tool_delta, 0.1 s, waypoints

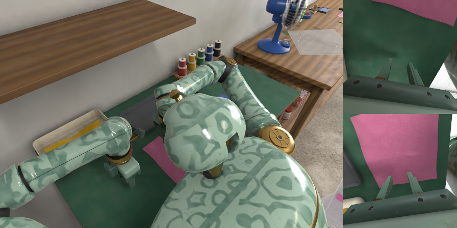R -5 611 485, 1 100 0, 69 -1 -72, 40. L -140 614 354, 0 100 1, 68 1 -73, 40. Base. Camera 1480, 0 69 72, 100 0 0

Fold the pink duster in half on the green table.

R500501500500500500500 L501500499501500500500 B499472501
